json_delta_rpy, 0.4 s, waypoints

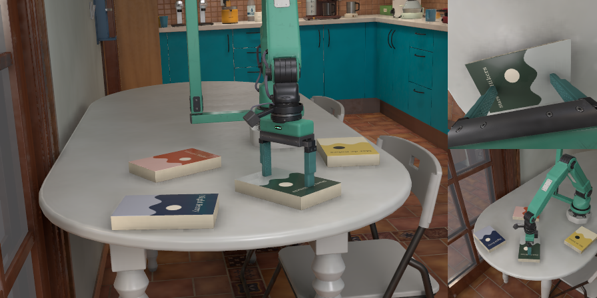R 475 -73 40, 0 0 -100, -81 -59 0, 110. Camera 1761 -321 420, -97 9 -24, 10 99 -4

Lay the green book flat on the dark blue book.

{"arm": {"position": {"x": 56.3, "y": -16.4, "z": -11.0}, "rotation": {"roll": 0.0, "pitch": 0.0, "yaw": 27.6}}}
